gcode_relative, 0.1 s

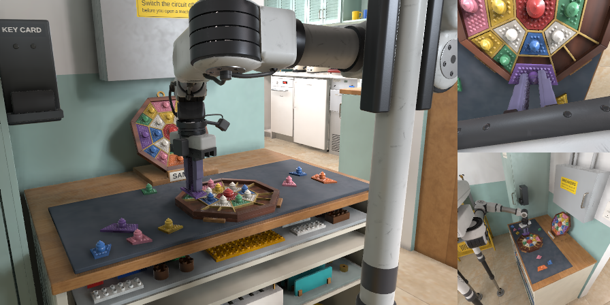R 550 336 72, -1 1 -100, -88 -48 0, 15. Base. Camera -309 513 365, 93 -29 -24, -30 -95 -3

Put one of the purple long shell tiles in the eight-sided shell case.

G91 G1 X0.3 Y-0.1 Z-6.5 A0.0 B0.0 C0.0 S0.4
